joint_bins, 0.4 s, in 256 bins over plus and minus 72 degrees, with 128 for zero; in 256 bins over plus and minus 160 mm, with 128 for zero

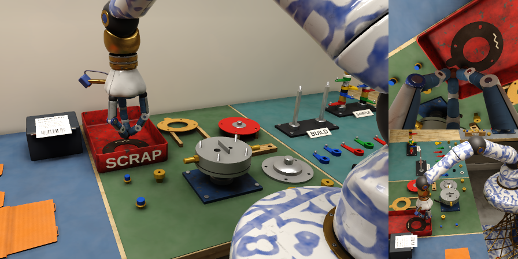R joints -12 52 -4 73 4 56 75, 621 90 85, -2 -1 -100, 36 -93 0, 6, tips 0 -13 147, 11 7 147, -6 3 144. Torso joints 572. Base. Camera -65 379 429, 75 -52 -42, -56 -83 3

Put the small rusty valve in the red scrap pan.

127 140 128 122 129 123 130 0 128 128 128 128 128 128 128 128 128 128 128 128 128
